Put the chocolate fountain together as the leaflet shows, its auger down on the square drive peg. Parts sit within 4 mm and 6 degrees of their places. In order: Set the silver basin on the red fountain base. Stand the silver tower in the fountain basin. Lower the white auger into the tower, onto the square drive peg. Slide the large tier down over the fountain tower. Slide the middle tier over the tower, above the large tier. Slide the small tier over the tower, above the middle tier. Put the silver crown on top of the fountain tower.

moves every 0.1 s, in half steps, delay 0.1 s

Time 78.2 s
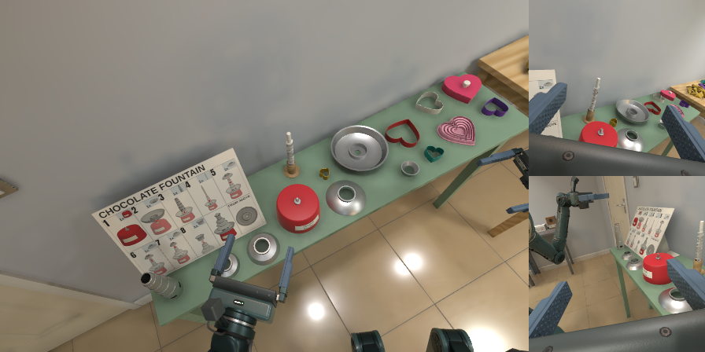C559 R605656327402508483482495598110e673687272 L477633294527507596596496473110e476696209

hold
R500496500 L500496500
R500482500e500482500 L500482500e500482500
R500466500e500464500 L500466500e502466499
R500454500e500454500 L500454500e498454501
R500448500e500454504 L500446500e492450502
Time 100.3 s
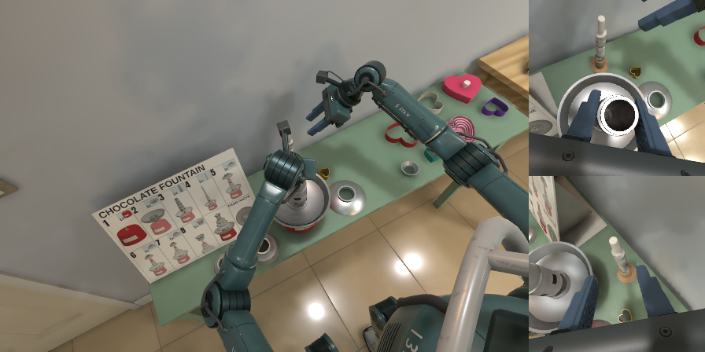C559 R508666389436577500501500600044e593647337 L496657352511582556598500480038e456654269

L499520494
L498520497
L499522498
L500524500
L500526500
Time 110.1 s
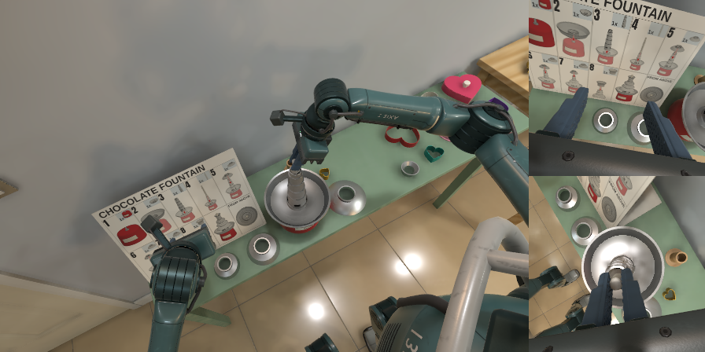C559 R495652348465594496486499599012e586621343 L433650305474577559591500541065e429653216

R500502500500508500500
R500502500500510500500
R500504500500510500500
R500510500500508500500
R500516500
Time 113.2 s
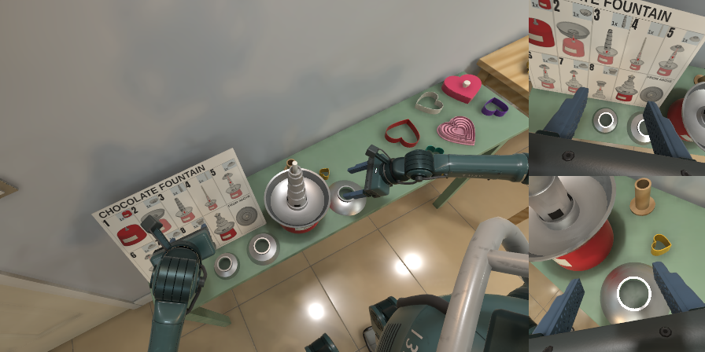C559 R537702356433571521530499596080e645646322 L433650305474577559591500541065e429653216

R525536506502506508500
R512518504
hold
hold
hold
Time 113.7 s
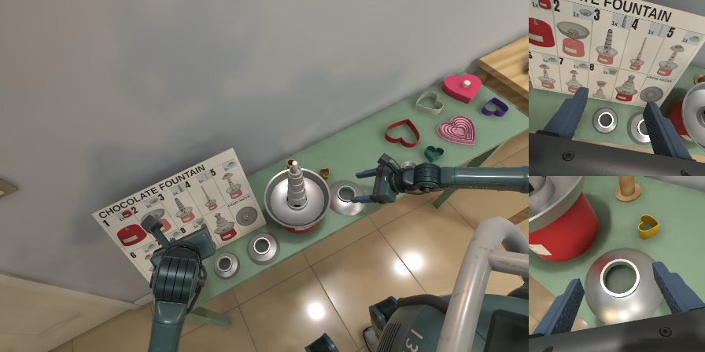C559 R542709357430567525534500594080e647647320 L433650305474577559591500541065e429653216

hold
R488512503
R478528506e476518510
R472542507e467526511
R468544510e465532507
R478544506500502500500e472528503
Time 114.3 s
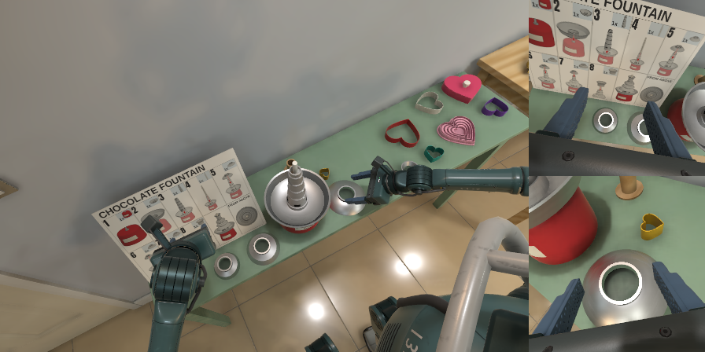C559 R537715359430567525533500594080e640652322 L433650305474577559591500541065e429653216

R490534503e481520500
R497518502
hold
R500500500
hold
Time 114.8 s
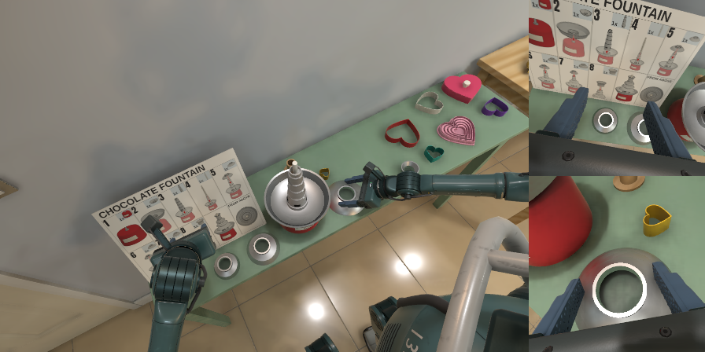C559 R534721359430567526534500594080e637655322 L433650305474577559591500541065e429653216

R500500500500500500460 L500500500500500500510
R500500500500500500460
R500500500500500500460
R500500500500500500460
R500500500500500500460
R500500500500500500490
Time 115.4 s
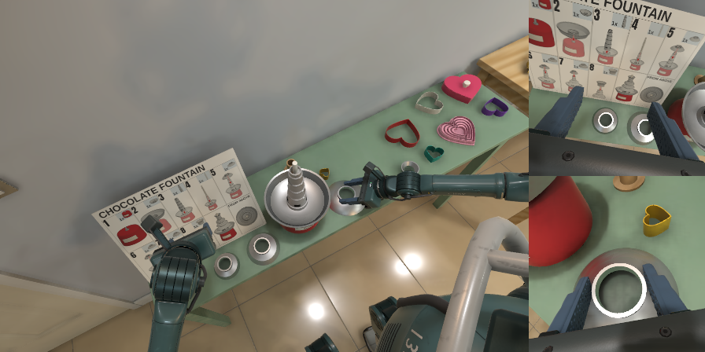C559 R534721359430567526534500594058e637655322 L433650305474577559591500541075e429653216

R502498499500500500490 L503504501
R510486501500500500490 L509518504500506500500
R519472505 L519536505501514502500
R538464510 L531560509503522501500
R551460511 L542578512503530501500
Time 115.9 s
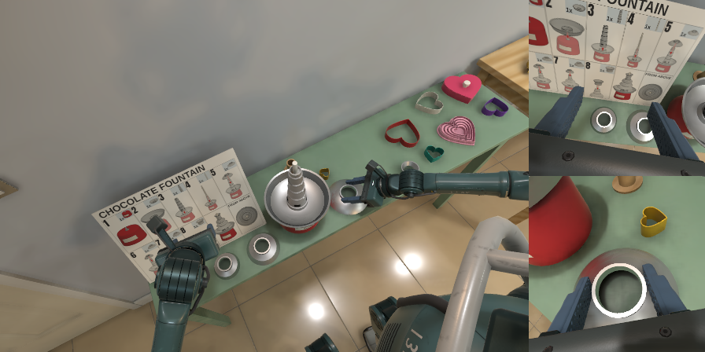C559 R537718360430567526534500594058e642651322 L436656306477576561594500534075e431656212

R544442511 L549590515503534501500
R525422506 L551592516503536501500
R511406503500502500500 L553596515503536498500
R503396501 L553596515503536498500
R500394500 L550594514503536501500
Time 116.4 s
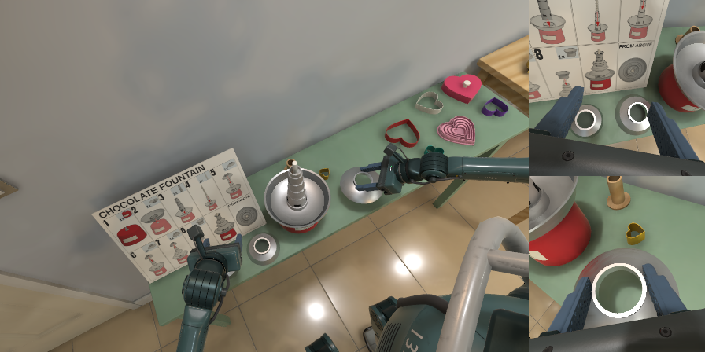C559 R546698362431567526535500594058e651638321 L449680311498575566600499503075e437663204

R500390500500502500500e514458501 L552596513503536501500
R499390498e513458502 L549592513503534501500
R499394498498502501500e508464502 L544580511503530501500
R500392500e504470502 L536564509502524499500
R500394500500502500500e500474504 L522542506502516499500
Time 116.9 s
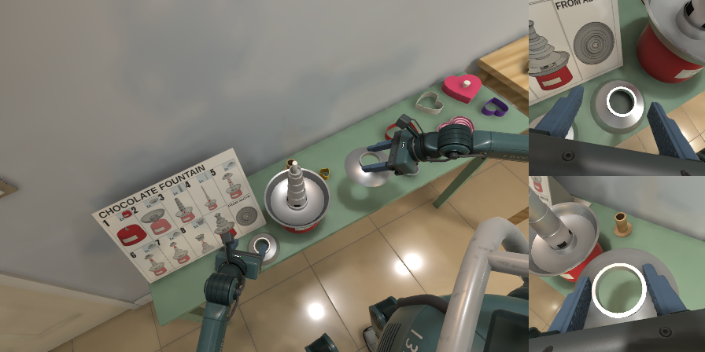C559 R546669362431567527537500593058e654628321 L462704314519573565596500472075e442669204

R495392499e493478511 L511520503500508500500
R486392497501502502500e485478518
R470400492501502502500
R452412486500504500500 L499500498500500500500
R429430482
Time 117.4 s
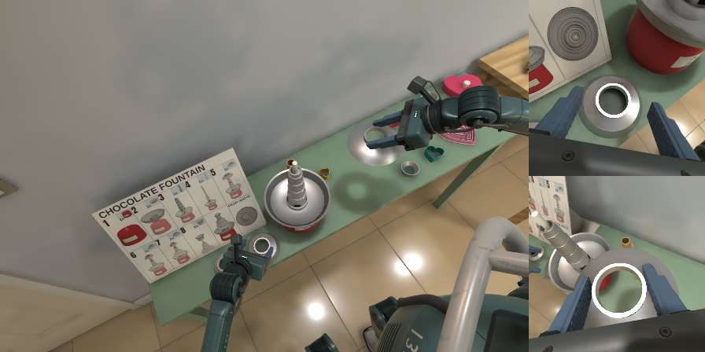C559 R541642361432567529539500592058e647623327 L464708315522573564595500467075e442670205

R411452479500504500500 L500500500
R403478478
R397494475
R397506475500502500500
R397512475e398498528
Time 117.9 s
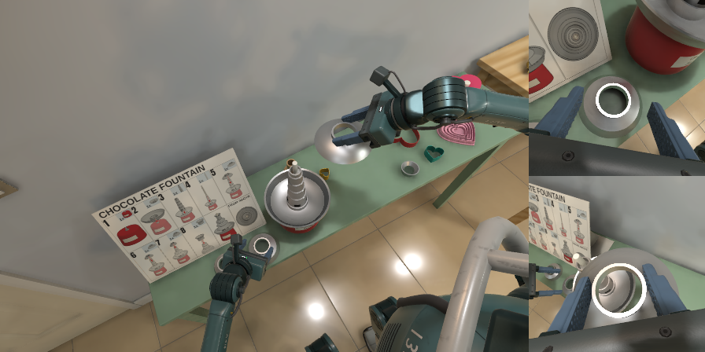C559 R516633355433567531541500591058e620623341 L464708315522573564595500467075e442670205

R401516475501502502500e402498519
R410522477501502502500
R434542483
R459562490500502500500
R482578497
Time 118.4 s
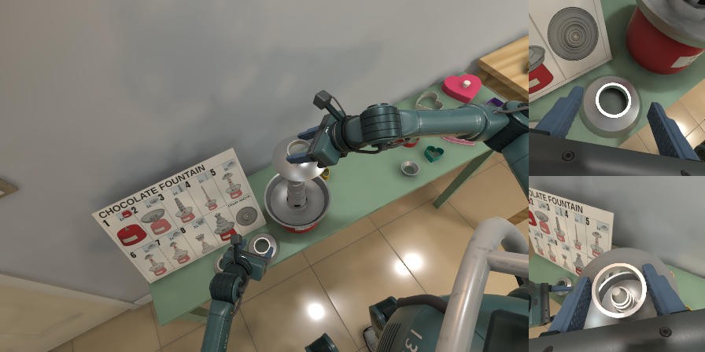C559 R494641350433567532543500590058e601627343 L464708315522573564595500467075e442670205

R495578499
R503564501
R502546499
R500524500
hold
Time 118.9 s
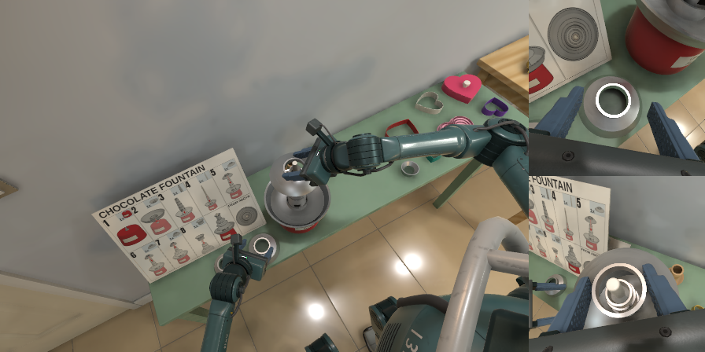C559 R493657349433567532544500590058e602635342 L464708315522573564594500467075e442670205

hold
hold
R502504499500500500504
R502516496501500502500
R502546496504500500500
R500570496510500497500e502528492
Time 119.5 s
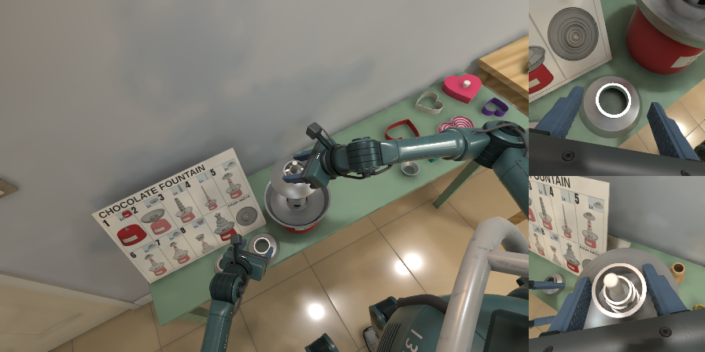C559 R493660349433566533544499590058e603638341 L464708315522573564594500467075e442670205

R498568497513500495500
R498552497513500495500
R500536496507500496500
R500522500
R502514503
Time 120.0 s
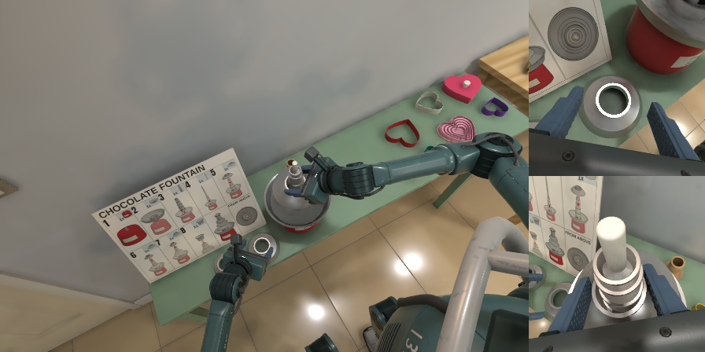C559 R493675348435566539543490590058e602643339 L464708315522573564595500467075e442670205

R503508505
R504504507498500501500
R503506505497500502500
R502512503489500504500
R499518498484500507500
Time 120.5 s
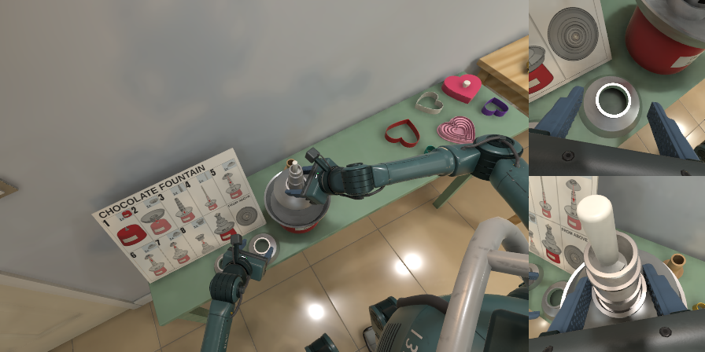C559 R493677349435566537543492590058e604644339 L464708315522573564594500467075e442670205

R499530498
R500538500497500502500
R499538498
R500526500
R500516500
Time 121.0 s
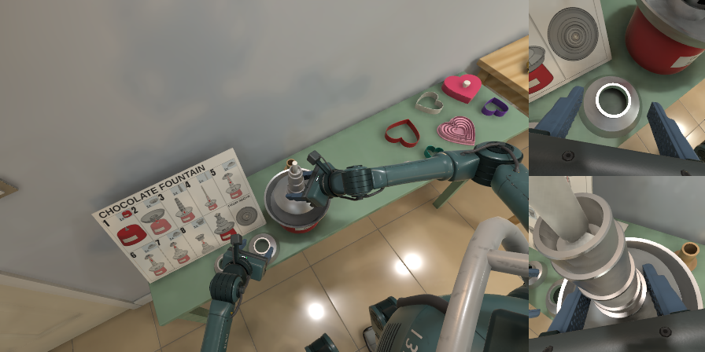C559 R493686349433567532543500590058e605649337 L464708315522573564594500467075e442670205

hold
hold
R500504500499500498521 L503514510
L507528519
R500500500 L508542525
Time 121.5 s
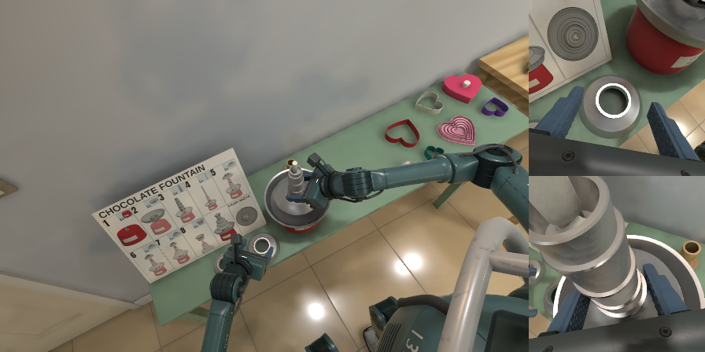C559 R493686349433567533543500590069e605649337 L465710316522573564594500467075e444671207

R503496498 L509548527
R515490491 L509544518
R531488486e529490501 L503532510
R549482478e547486500 L501520502
R560478471e558488496
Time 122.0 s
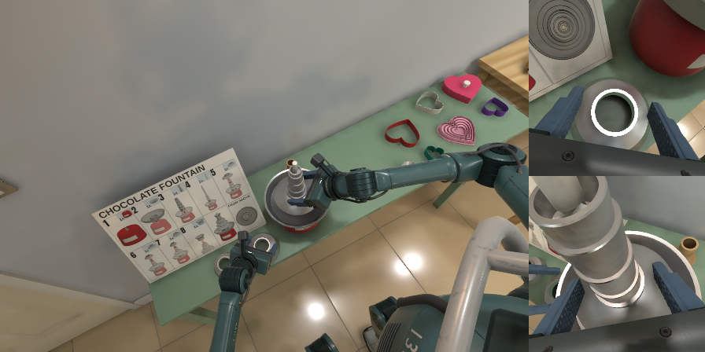C559 R498684346433567532543500590079e611647337 L466720321522573564594500467075e447675211

R552482474e550490494
R536488483
R518494491
R505498497
hold
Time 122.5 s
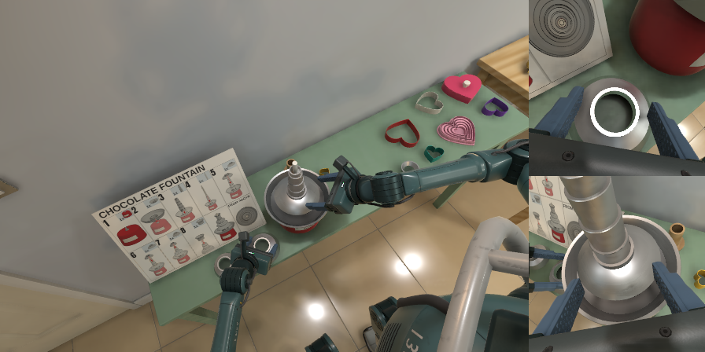C559 R508681342433567532543500590079e619645336 L466720321522573564594500467075e448675210

hold
L500500500500500500460
L500500500500500500460
L500500500500500500460
L500500500500500500460
L500500500500500500460
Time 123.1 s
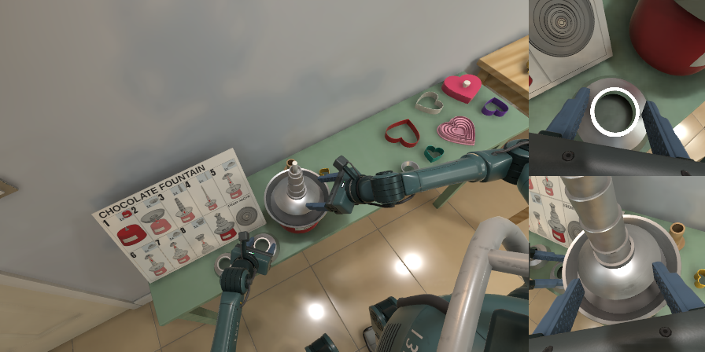C559 R508681342433567532543500590079e619645336 L466720321522573565594500467054e448675210

L500500500500500500490
R512500504500504500500 L496492498500500500490
R532502514497510499500 L491478493500500500490
R554504524496516498500 L484460484
R570506531495520496500 L475446473
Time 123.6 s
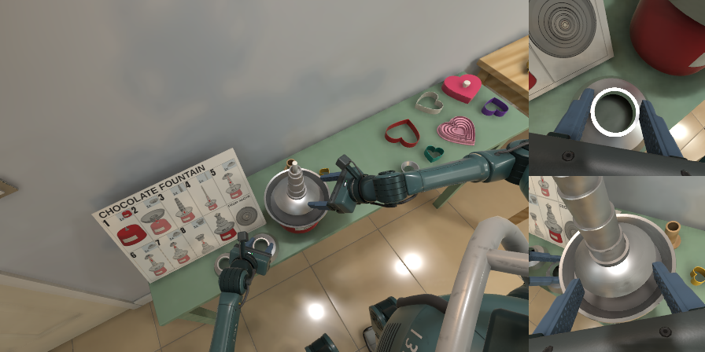C559 R512681344435567535547501588079e624645334 L465717320522573564594500467052e445673209

R583508537495522496500 L474430476500502500500
R594512540495526496500e568474478 L486412488500504500500
R599516541494528494500 L496398498500506500500
R598518544492528495500 L500394500
R598524544492528495500 L501392502499504498500
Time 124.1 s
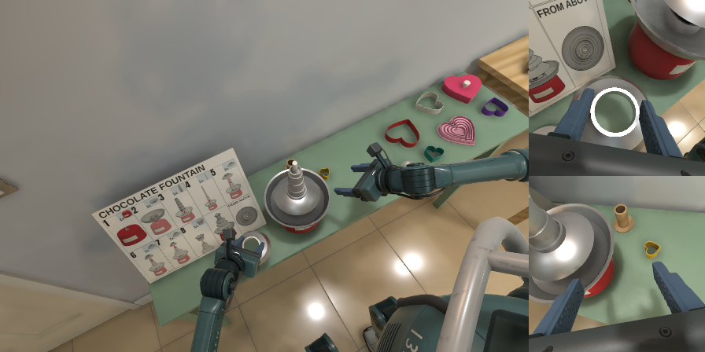C559 R536684354447572545566502575079e641639328 L461695316524573564594501465052e437664207

R600528543494528494500 L501392502499506498500
R597530542494528494500 L501396502500506500500
R596536540495528496500 L500394500502504499500
R595542539495528496500 L500392500502504499500e482474536
R592544538494526494500 L501396502500506500500
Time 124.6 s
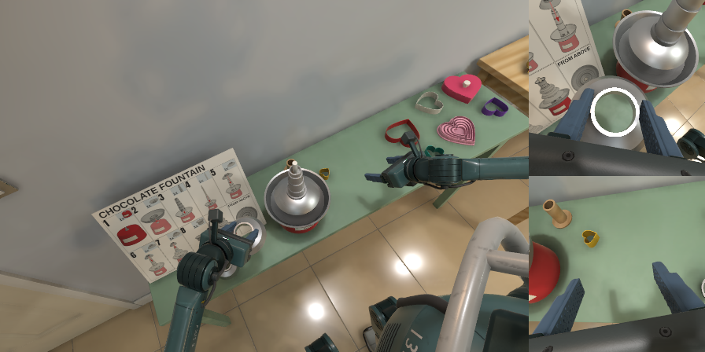C559 R562692365463576552583503555079e654634319 L461667315526573563592500461052e430656215

R591548539494526494500e522480482 L501394502500506500500
R588550538495526496500 L501394502500506500500
R582550532495524496500 L501394502
R572552527495520496500 L501394502500504500500
R558544524496516498500 L506398506502506499500
